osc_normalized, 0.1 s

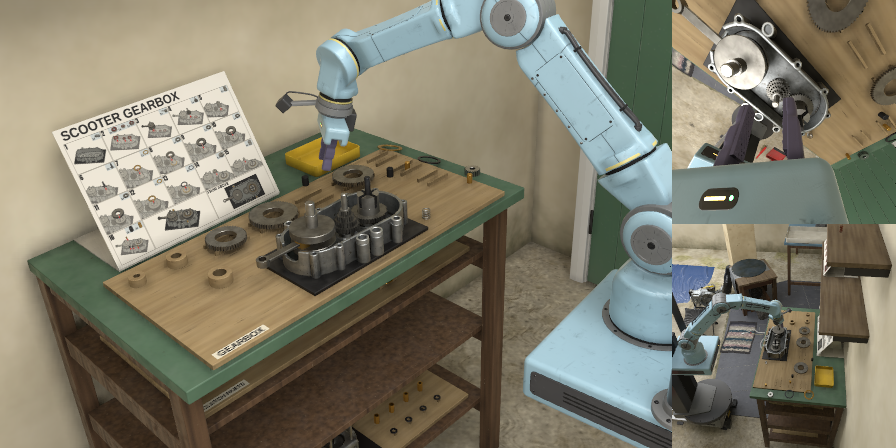R 672 121 203, 19 18 -96, 76 -64 3, 35. Camera -304 1112 847, 60 -62 -50, -75 -66 -8

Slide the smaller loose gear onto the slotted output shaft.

[0.111, 0.103, 0.008, 0.037, -0.037, -0.033, 0.03]
